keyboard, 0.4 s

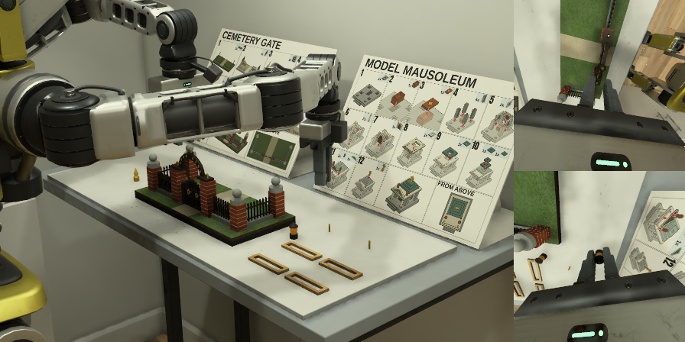R 110 541 1487, 1 100 0, 46 0 89, 15. L -154 454 1494, 0 100 0, -78 0 -63, 16. Base. Camera 618, -1 33 94, 100 3 0

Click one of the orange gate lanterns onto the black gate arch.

R> a56 r55 w6 e2 x15 L> a46 r17 w62
